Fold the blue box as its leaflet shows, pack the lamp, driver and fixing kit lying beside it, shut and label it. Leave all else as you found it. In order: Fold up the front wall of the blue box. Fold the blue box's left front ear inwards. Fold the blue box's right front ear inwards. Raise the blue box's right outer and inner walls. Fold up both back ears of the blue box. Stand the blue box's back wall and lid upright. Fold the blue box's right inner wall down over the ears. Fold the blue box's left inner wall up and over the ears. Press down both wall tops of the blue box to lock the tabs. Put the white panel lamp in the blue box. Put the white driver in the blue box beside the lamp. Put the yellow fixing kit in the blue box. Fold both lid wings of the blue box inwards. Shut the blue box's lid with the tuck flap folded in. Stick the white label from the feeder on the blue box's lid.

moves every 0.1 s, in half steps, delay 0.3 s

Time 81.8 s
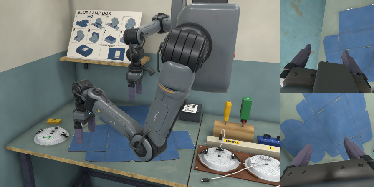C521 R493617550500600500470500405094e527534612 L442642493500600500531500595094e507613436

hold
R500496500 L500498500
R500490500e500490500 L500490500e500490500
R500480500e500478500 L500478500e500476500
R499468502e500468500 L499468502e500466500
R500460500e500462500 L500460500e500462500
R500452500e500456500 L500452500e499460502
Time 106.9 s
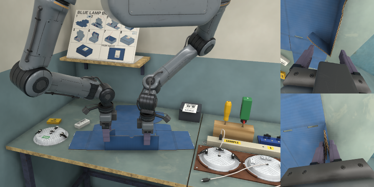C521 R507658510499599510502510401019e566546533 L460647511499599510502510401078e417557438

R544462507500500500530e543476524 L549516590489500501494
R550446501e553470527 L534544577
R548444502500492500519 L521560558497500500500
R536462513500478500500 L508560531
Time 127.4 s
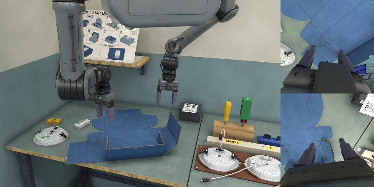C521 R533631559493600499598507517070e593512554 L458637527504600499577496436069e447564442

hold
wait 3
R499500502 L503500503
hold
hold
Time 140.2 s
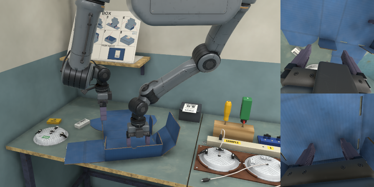C521 R497668510500600500599500517076e565557509 L453640543500600500517500401092e445561464

hold
L497498500
hold
Re495502490
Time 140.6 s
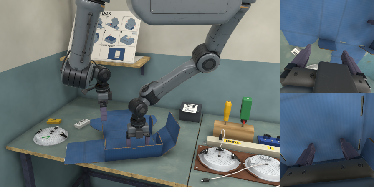C521 R497668510500600500599500517076e565557508 L453640543500600500517500401092e445561464

Re499506483
Re500506482 L497502500
R502518501 L493532502
Re493502486 L487564502
L484572500
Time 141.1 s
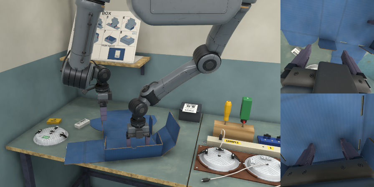C521 R497668510500600500599500517076e566558505 L453640543500600500517500401092e445561464

L493562496
L498538493
L501514487
L500494484
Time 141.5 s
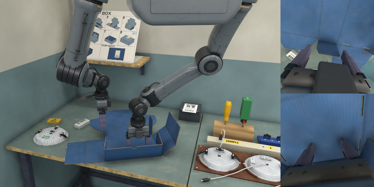C521 R497668510500600500599500517076e567559504 L452654543500600500517500401092e439559468

L500482482
L502468473
L504460461
L505462451494500500500
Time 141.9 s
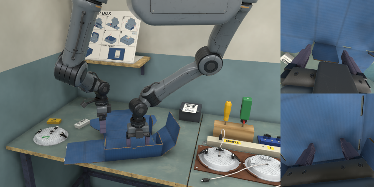C521 R497668510500600500599500517076e567559504 L452656540500600500517500401092e439559465

L505468446490500499500
L507476440484500497500
L510484434480500496500
L511496435481500497500e559514487
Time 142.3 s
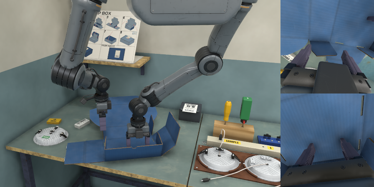C521 R497668510500600500599500517076e567559504 L453647533500600499517499401093e440560456

L510506440483500498500e544510486
L507516443
L508524446
L509530450496492499500
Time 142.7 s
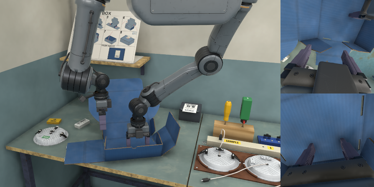C521 R497668510500600500599500517076e567559504 L455643521502599489517489402092e450562451

L513532461500484500496
L508528475500486500500
L501520490497492500487
L498516499496496499500
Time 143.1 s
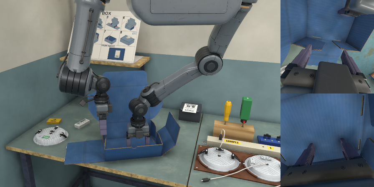C521 R497668510500600500599500517076e567559504 L458646511502599488521488403090e446559441

L499518502496498499475
L497514503498500499500
L498510506503500500486
L496512507506498502500
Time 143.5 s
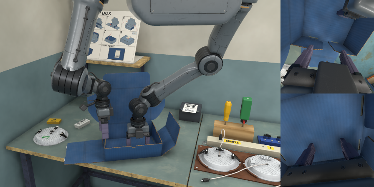C521 R497668510500600500599500517076e567559504 L458648510503599489526489404070e445559441

L497512503510498504489
L498514506517498504500
L499516502522498506496
L496516502523498507500
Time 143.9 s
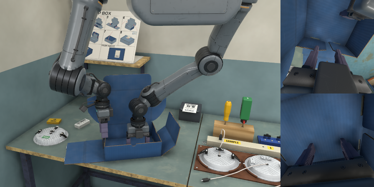C521 R497668510500600500599500517076e567559504 L458649512502600493527493404043e440557440

L497514500522498506500
L496512499515500505500
hold
hold
